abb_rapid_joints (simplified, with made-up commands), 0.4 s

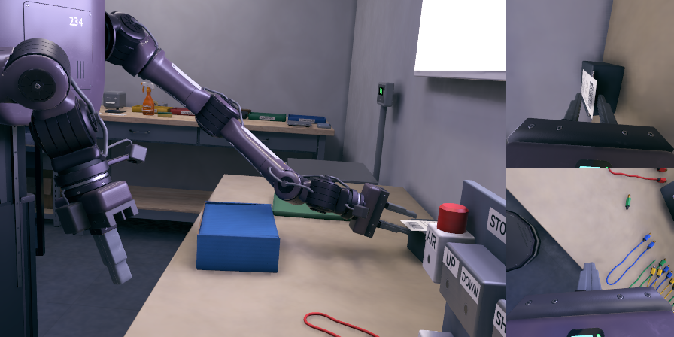R joints 53 59 -58 112 -75 -25 49, 498 -220 125, 34 14 -93, 93 -18 31, 0. L joints 45 36 -69 52 27 -37 -16, 748 442 82, 82 50 -26, -22 -14 -97, 30. Torso joints 797. Base. Camera 946 -698 408, -46 87 -20, 88 48 6
T_ROB_R: MoveAbsJ [52.8,59.3,-57.6,111.8,-74.9,-25.2,49.5], v10, fine, tool0;
T_ROB_R: g_MoveTo 0.0;
T_ROB_L: MoveAbsJ [44.5,36.2,-68.7,51.8,27.1,-36.8,-15.8], v10, fine, tool0;
T_ROB_L: g_MoveTo 29.6;
Set_torso [796.9];
Set_base [0.0,0.0,0.0];

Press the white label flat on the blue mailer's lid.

T_ROB_R: MoveAbsJ [52.8,59.3,-57.6,111.7,-74.9,-25.2,49.4], v10, fine, tool0;
T_ROB_L: MoveAbsJ [44.6,36.0,-68.6,51.4,26.9,-36.6,-15.7], v10, fine, tool0;
T_ROB_L: g_MoveTo 0.0;
Set_base [-0.1,-0.1,0.0];
